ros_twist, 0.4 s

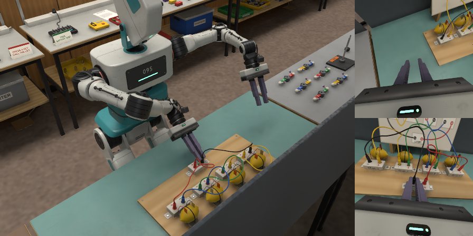R 461 24 58, 86 -5 -52, -6 -100 0, 11. L 452 417 153, 55 -11 -82, -20 -98 0, 30. Base. Camera 1144 -640 1035, -61 49 -63, 64 77 -2

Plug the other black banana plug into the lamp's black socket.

right_twist: {linear: {x: 0.000, y: 0.000, z: 0.000}, angular: {x: 0.00, y: -0.02, z: 0.00}}
right_gripper: {position: 0.022}
left_twist: {linear: {x: 0.000, y: 0.000, z: 0.000}, angular: {x: 0.00, y: 0.00, z: 0.00}}
left_gripper: {position: 0.030}
cmd_vel: {linear: {x: 0.000, y: 0.000}, angular: {z: 0.000}}
